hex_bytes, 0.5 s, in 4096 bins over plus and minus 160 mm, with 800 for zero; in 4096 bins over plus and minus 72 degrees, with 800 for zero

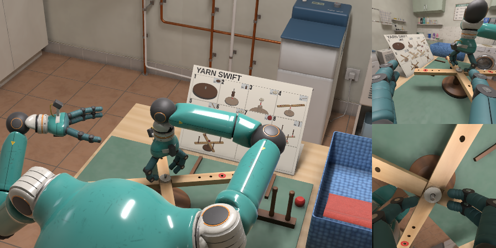R -37 1090 1307, 3 100 2, 79 -4 61, 48, tips 0 -36 130, 12 30 131, -12 29 131. L -251 994 1423, 99 7 9, 9 0 -100, 126, tips 0 75 145, 12 -74 147, -12 -74 147. Base. Camera 1225, 1 57 82, 100 -2 0

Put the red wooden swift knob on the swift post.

8087FC772800800800A8C800815803800800800800800800800800800800800800000800800800800800800800800800800800800
